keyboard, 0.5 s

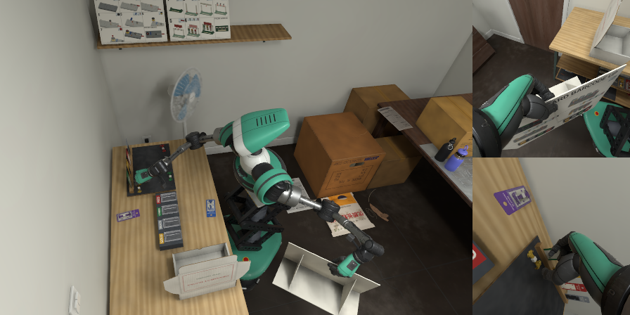R -456 1464 1191, -27 87 42, -89 -5 -46, 18, tips 15 23 124, 16 67 125, 6 43 73, -10 40 65, -21 39 59. L 526 1325 652, -29 83 48, 52 -28 81, 0, tips 15 -39 124, 20 -52 125, 5 -52 125, -12 -50 122, -27 -48 109. Base. Camera 1553, 5 71 70, 100 -7 0

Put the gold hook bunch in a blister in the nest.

R> a28 f16 w12 i1 e9 j3 x3 thumb 0 2 0 index 0 1 0 ring 0 0 1
